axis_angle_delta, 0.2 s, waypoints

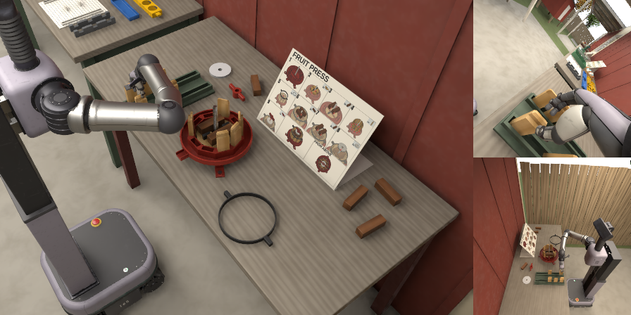R 370 50 143, 0 0 -100, 1 100 0, 30, tips 13 18 105, 20 60 106, 5 60 105, -8 34 55. Base. Camera -82 -1151 1245, 38 52 -77, 81 -59 0

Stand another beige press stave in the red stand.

position: 0.0 0.0 -2.2; rotation: 0.11 0.07 -0.99 0.5; gripper: 2.7; thumb: 0.0 0.2 0.0; index: 0.0 -0.2 0.0; middle: 0.0 -0.1 0.0; ring: 0.0 0.0 0.0
base: 0.0 0.0 0.0
